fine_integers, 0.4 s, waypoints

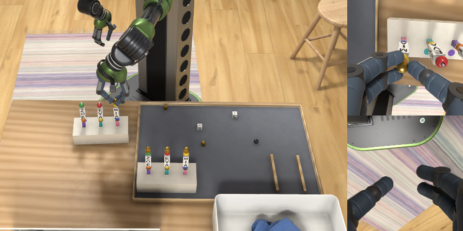R 74 -198 641, 0 -1 -100, 100 0 0, 27, tips 0 -23 145, 12 22 147, -12 22 147. L 565 359 986, 0 0 -100, 65 -76 0, 3, tips 0 11 145, 12 -10 146, -12 -9 146. Base. Camera 1330 1181 2102, -54 -42 -73, -63 78 2
7360,-19847,64066,22137,22222,-44,2736,0,-2286,14549,1151,2161,14671,-1152,2161,14671,56452,35866,98621,-29453,-10921,-29,312,0,1074,14511,1151,-976,14639,-1151,-921,14635,0,0,0

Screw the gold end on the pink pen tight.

7334,-19858,64070,22131,22217,-44,2722,0,-2312,14556,1152,2117,14709,-1151,2117,14709,56500,35881,98636,-29719,-10320,-16,0,0,282,14217,1151,-423,14444,-1152,-403,14476,4,7,1
